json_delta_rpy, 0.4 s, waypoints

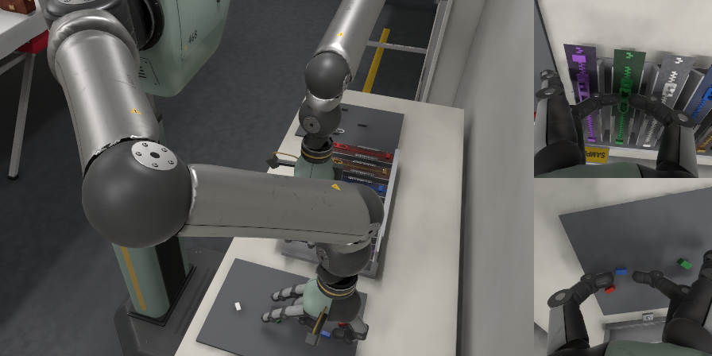R 474 -332 19, -3 1 -100, -100 8 3, 23, tips 0 -21 129, 23 102 129, 0 19 131, -23 102 129. L 386 -95 58, 0 -5 -100, -1 100 -5, 10, tips 0 17 129, 23 -91 139, 0 -11 131, -23 -90 138. Base. Camera 511 -760 761, -23 70 -67, 95 31 0

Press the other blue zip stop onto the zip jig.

{"right": {"position": {"x": 0.2, "y": -0.1, "z": -6.9}, "rotation": {"roll": 0.0, "pitch": -0.1, "yaw": 0.0}, "grip": 0.08, "thumb": {"thumb_x": 0.0, "thumb_y": 5.7, "thumb_z": 0.1}, "index": {"index_x": 0.0, "index_y": 0.5, "index_z": 0.4}, "middle": {"middle_x": 0.0, "middle_y": -8.0, "middle_z": 0.0}, "ring": {"ring_x": 0.0, "ring_y": -0.2, "ring_z": 0.1}}, "left": {"position": {"x": -0.3, "y": -0.4, "z": -8.4}, "rotation": {"roll": -0.1, "pitch": -0.1, "yaw": 0.0}, "grip": 0.00, "thumb": {"thumb_x": 0.0, "thumb_y": -2.5, "thumb_z": -1.2}, "index": {"index_x": 0.0, "index_y": -4.7, "index_z": -3.9}, "middle": {"middle_x": 0.0, "middle_y": 3.6, "middle_z": -1.7}, "ring": {"ring_x": 0.0, "ring_y": -0.1, "ring_z": -0.1}}, "base": {"forward": 0.1, "left": 0.0, "turn_left": 0.0}}
